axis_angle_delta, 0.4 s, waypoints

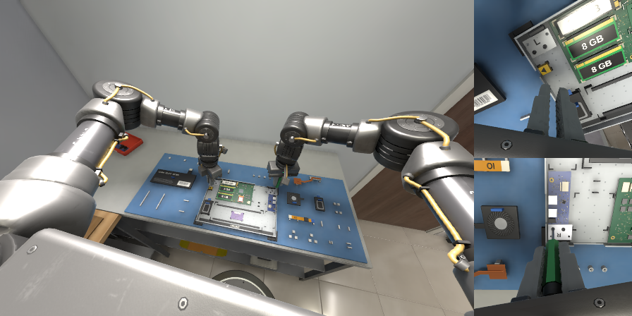R 534 -61 117, 0 0 -100, -28 96 0, 16. L 481 228 98, -8 7 -99, -62 -79 0, 9. Base. Head 14 48. Camera 127 19 691, 65 16 -74, 24 -97 0

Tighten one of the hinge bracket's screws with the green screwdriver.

right position: 0.0 -0.1 0.4; rotation: 0.00 -0.01 1.00 8.4; gripper: 0.1
left position: 0.0 0.0 0.0; rotation: -0.22 0.69 0.69 0.6; gripper: 1.0
head: -0.1 0.0
